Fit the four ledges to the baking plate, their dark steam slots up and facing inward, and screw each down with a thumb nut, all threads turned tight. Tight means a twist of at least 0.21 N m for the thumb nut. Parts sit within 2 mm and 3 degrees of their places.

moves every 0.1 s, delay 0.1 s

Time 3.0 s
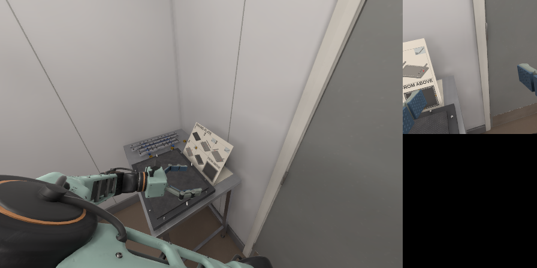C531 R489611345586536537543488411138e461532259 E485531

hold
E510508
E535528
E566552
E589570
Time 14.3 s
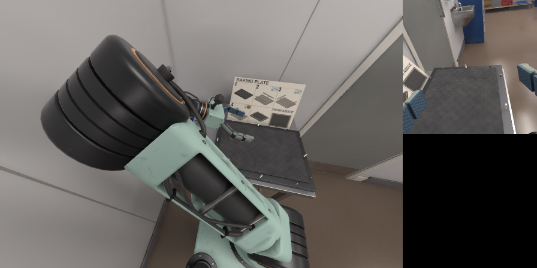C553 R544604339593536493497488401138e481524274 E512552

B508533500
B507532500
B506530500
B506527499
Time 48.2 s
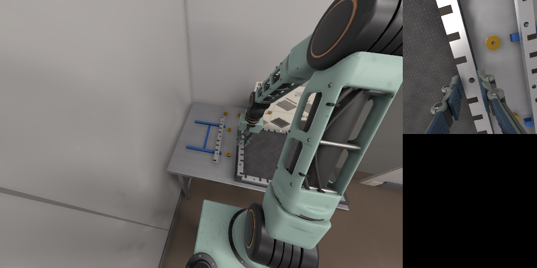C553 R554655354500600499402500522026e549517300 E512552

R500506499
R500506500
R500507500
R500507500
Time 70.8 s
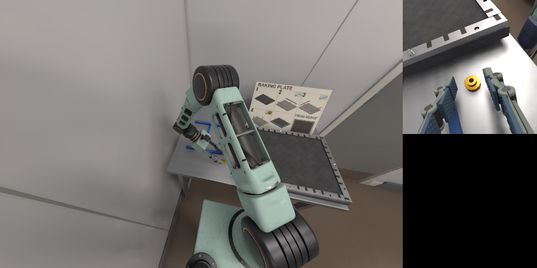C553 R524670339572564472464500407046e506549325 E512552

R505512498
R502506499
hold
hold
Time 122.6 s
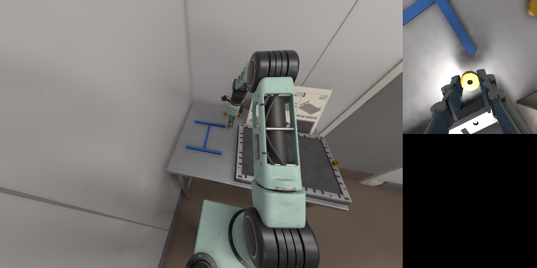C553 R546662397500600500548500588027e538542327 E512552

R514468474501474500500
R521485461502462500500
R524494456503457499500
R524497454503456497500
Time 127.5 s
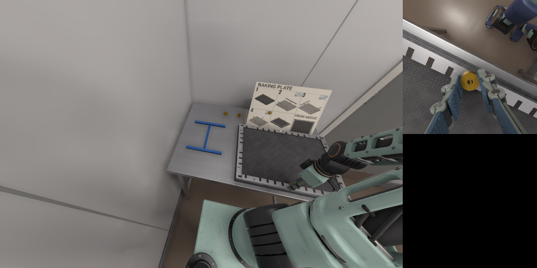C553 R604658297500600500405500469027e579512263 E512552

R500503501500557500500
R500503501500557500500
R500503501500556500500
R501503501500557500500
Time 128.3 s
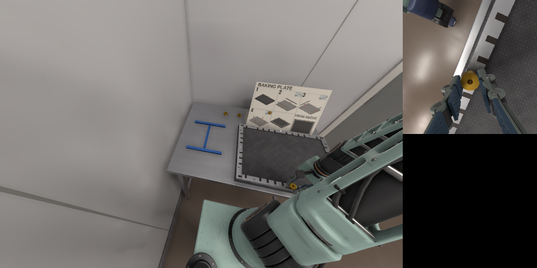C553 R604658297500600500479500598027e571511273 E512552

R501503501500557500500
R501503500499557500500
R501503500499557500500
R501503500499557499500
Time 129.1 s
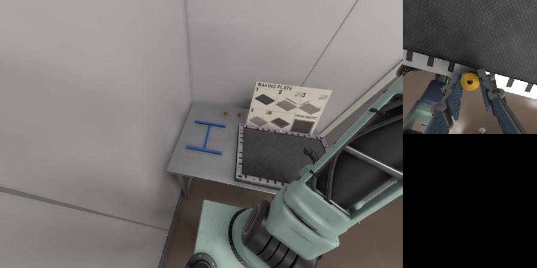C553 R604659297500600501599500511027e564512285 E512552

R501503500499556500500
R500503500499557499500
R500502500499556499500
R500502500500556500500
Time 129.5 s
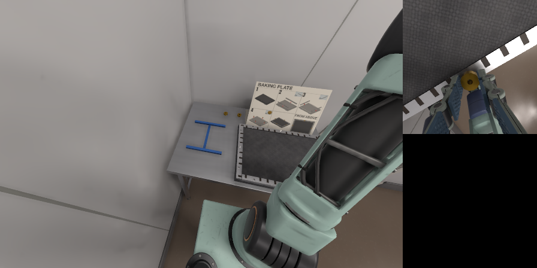C553 R604658297500600500575500433027e559513291 E512552

R500502500500556500500
R500502500499552500500e487510524
R500502500499534500500
hold
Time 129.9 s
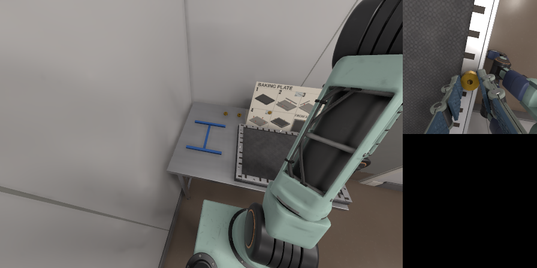C553 R604659297500600500515500401027e555516298 E512552

hold
hold
R500502501500500500512
hold
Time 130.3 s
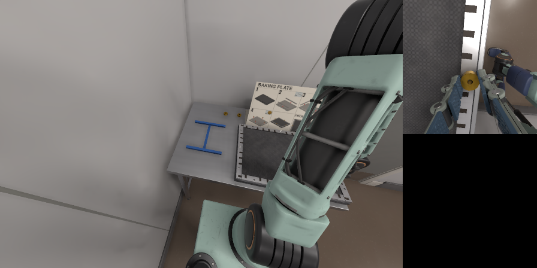C553 R604659297500600501514501401029e555516298 E512552

hold
hold
R500500499500488500500
R500499499500465500500
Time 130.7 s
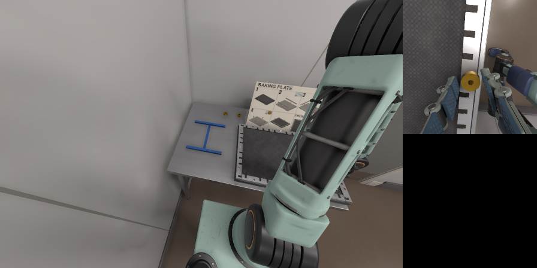C553 R604659297500600500521500402039e555516298 E512552

R500499499500450500500
R500500500500445500500
R500500501500444500500
R500500500500444500500
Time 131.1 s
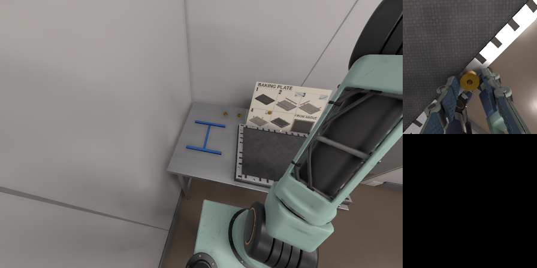C553 R604659297500600500578500437039e558514293 E512552

R500500500500443500500
R500500500501443500500
R500500500501444501500
R500500500500444501500
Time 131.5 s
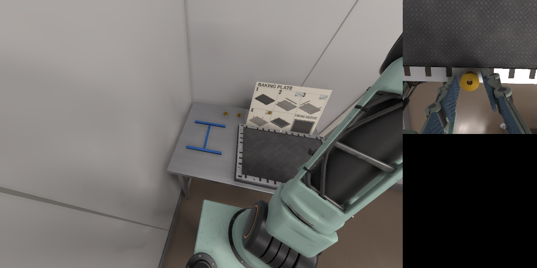C553 R604659297500600500599500517039e562512287 E512552

R500500500500444500500
R500500500500444500500
R500500499500444500500
R500500500501443500500
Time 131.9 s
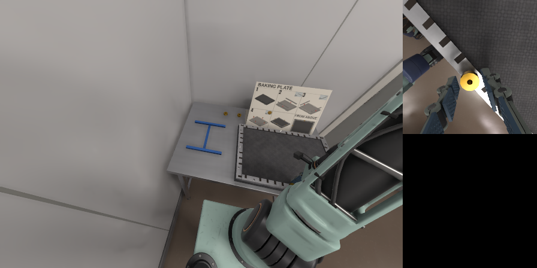C553 R604659297500600500543500590039e567511280 E512552

R500500500500444501500
R500500500500444501500
R500500500500445500500
R500500500501445500500
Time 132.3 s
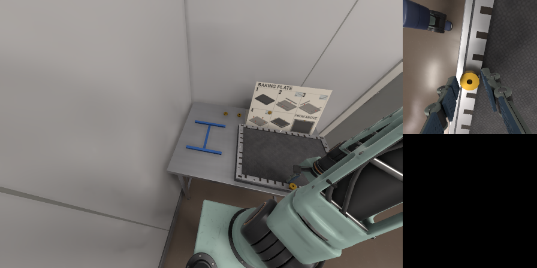C553 R604659297500600500471500596039e570511276 E512552

R500500500500444501500
R500500500500445501500e511501485
R500500500500444500500
R500500499501443500500
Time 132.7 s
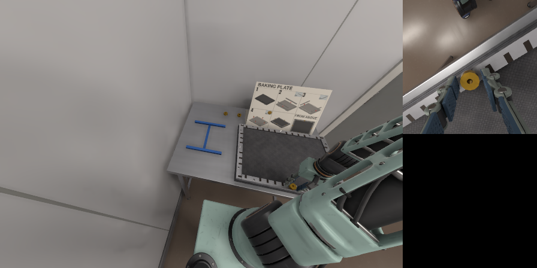C553 R604659297500600500405500531039e575511269 E512552

R499500500501445500500
R500500500500445500500
R500500500500444500500
R500500500500445501500
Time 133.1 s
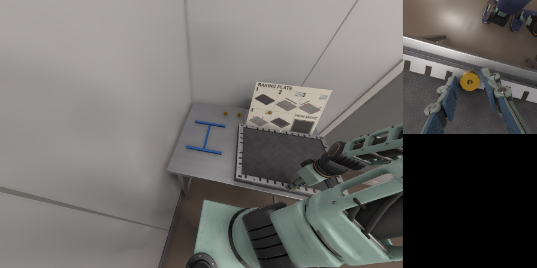C553 R604659297500600500413500450039e578512263 E512552

R500501500500456500500
R501500501500478500500
R500500500
R500500500
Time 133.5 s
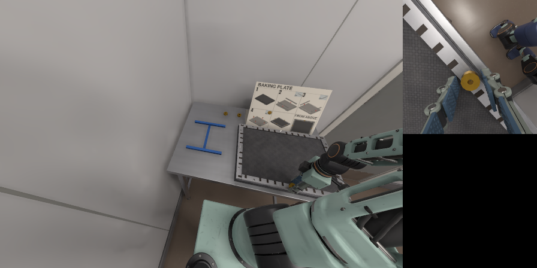C553 R604659297500600500440500420039e581513260 E512552

hold
R499500500500501500461
hold
R500500500
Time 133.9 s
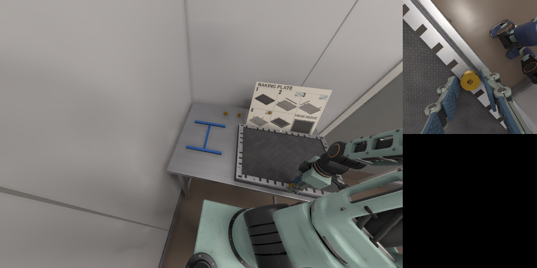C553 R604659297500600500439500421030e581513260 E512552

hold
hold
hold
R500500500500513500500
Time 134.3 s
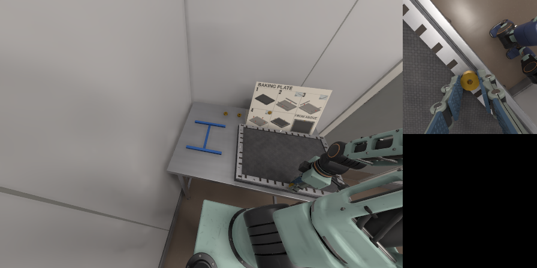C553 R604659297500600500439500421027e581513260 E512552

R500500500500536500500
R500501500500551500500
R500501500500557500500
R500501500500557500500
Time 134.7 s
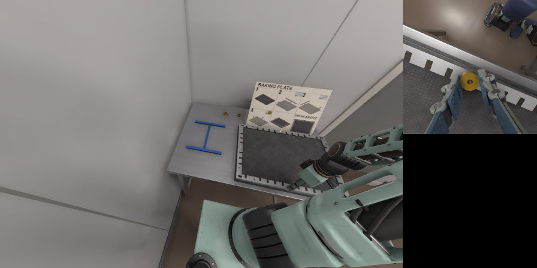C553 R604659297500600500403500475027e577512265 E512552

R500501500499558500500
R500500500499557500500
R500500500499557499500
R500500500499557499500e493499511
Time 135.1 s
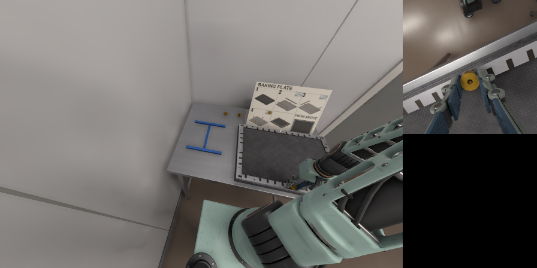C553 R604659297500600500419500558027e573511271 E512552

R500500500499557500500
R500500500500557500500
R500500500499557499500
R500500500499557500500
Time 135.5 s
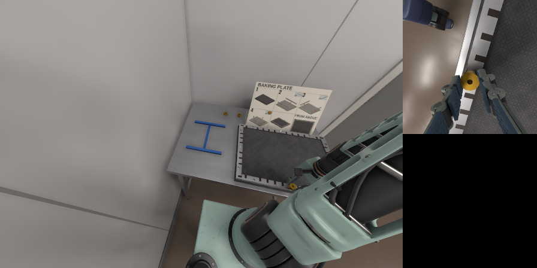C553 R604659297500600501480499598027e571511274 E512552

R500500500499557500500
R500500500499557500500
R500500500499557500500
R500500500499557500500
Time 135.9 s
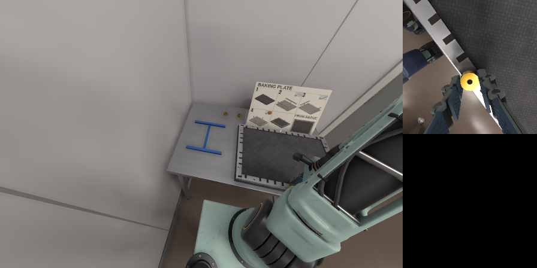C553 R604659297500600501569500572027e566511281 E512552

R500500500499557500500
R500500500499556500500
R500500500499557500500
R500500500499557500500
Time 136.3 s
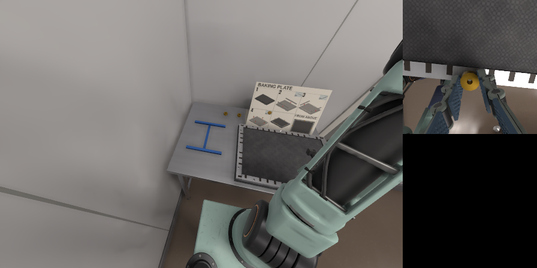C553 R604659297500600501600500495027e562512288 E512552

R500500500499558500500
R500500500499557500500
R500500500499557500500e490506515
R500500500499556500500
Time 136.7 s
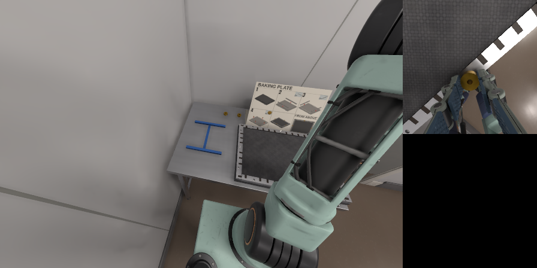C553 R604659297500600500568500427027e558514293 E512552

R500500500500556500500e486510522
R500500500500544500500e484512524
R500500500499522500500
hold
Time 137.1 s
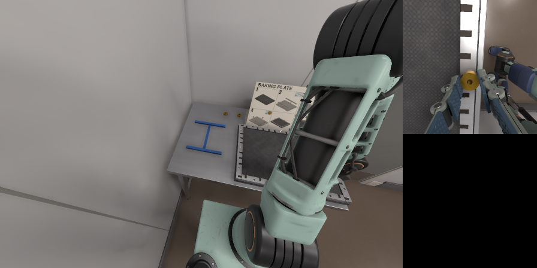C553 R604659297500600500503500400027e552518302 E512552

R500500500500500500500
hold
hold
R500500500500500500512
hold
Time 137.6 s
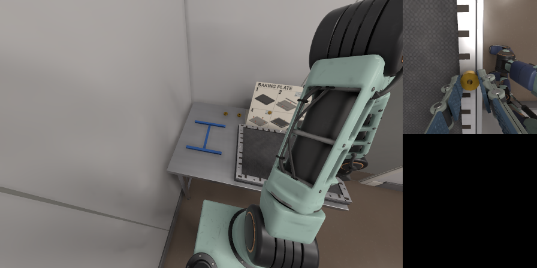C553 R604659297500600500503500400027e552519302 E512552

hold
hold
R500500500500487500500
R500500500500465500500
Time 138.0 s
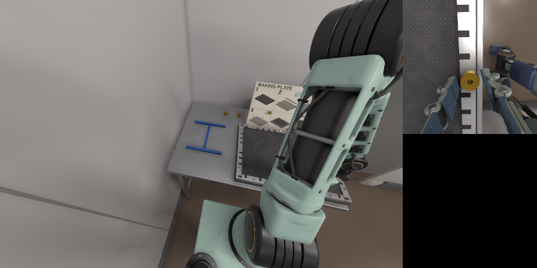C553 R604659297500600500505500400039e552518302 E512552

R500500500500450500500
R501499500500444500500
R500500500500443500500
R500500500500443500500
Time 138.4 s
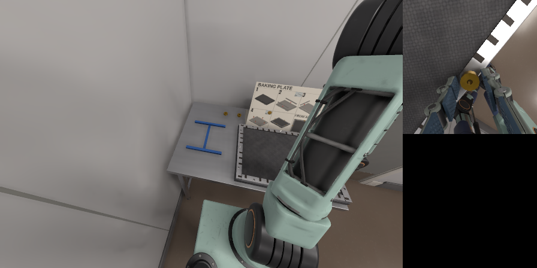C553 R604659297500600500579500438039e557515295 E512552

R500500500500444500500
R500500500500445501500
R500500500500444501500
R500499500501443500500
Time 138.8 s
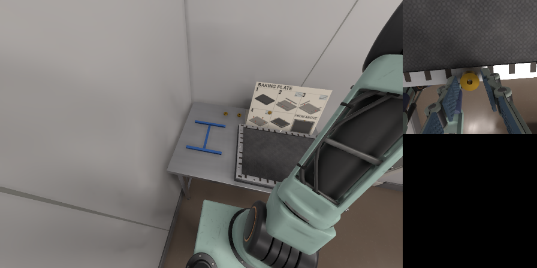C553 R604659297500600500600500507039e561513290 E512552

R500500499501445500500
R500500499500445500500
R500500500500444501500
R500500501500444501500
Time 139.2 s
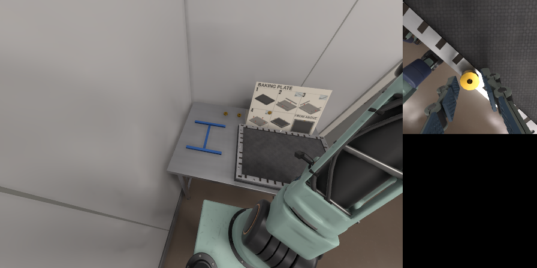C553 R604659297500600500552500585039e566512282 E512552

R500500500500443500500
R500500500501444500500
R500500500501445501500
R500500500500445501500
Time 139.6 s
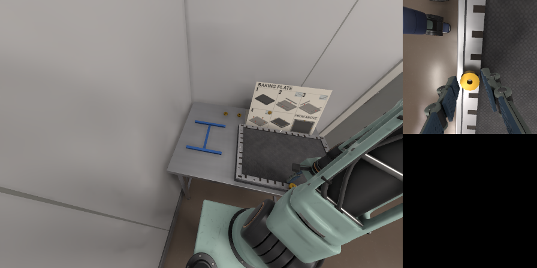C553 R604659297500600500471500596039e570511277 E512552

R500500500500444500500e510500485
R500500500500444500500
R500500499500444500500
R499500500500444500500
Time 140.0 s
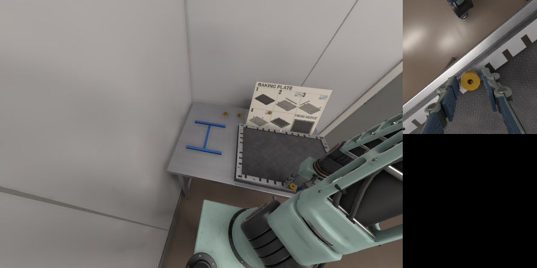C553 R604659297500600500409500541039e573511271 E512552

R499500500501444501500
R500500500501443501500
R501500500500444500500
R500500500500444500500
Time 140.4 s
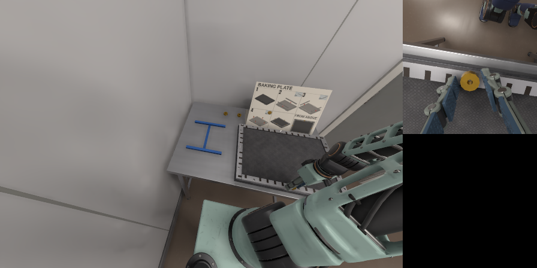C553 R604659297500600500405500469039e576511267 E512552

R500500500500457500500
R500500500500480500500
hold
R500500500500500500500
